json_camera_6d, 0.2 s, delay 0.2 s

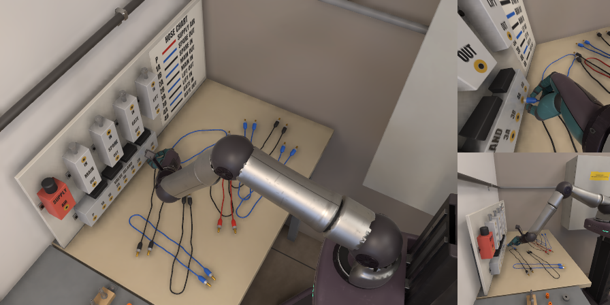R -242 19 1501, -66 -1 75, 60 -61 52, 6, tips 15 32 124, 16 62 125, 7 43 70, -10 39 64, -22 40 57. Base. Camera 1280, 0 -59 -80
{"arm": {"position": [-0.242, 0.019, 1.501], "rotation": [-0.447, -0.794, -0.412, 0.598, -0.608, 0.522], "gripper": 0.006, "thumb": [0.015, 0.032, 0.124], "index": [0.016, 0.062, 0.125], "middle": [0.007, 0.043, 0.070], "ring": [-0.010, 0.039, 0.064], "little": [-0.022, 0.040, 0.057]}, "base": [0.000, 0.000, 0.000]}

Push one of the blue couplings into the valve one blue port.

{"arm": {"position": [-0.228, 0.026, 1.499], "rotation": [-0.213, -0.842, -0.495, 0.567, -0.520, 0.640], "gripper": 0.008, "thumb": [0.015, 0.030, 0.125], "index": [0.015, 0.063, 0.125], "middle": [0.007, 0.043, 0.072], "ring": [-0.010, 0.040, 0.065], "little": [-0.021, 0.040, 0.059]}, "base": [0.000, 0.000, 0.000]}
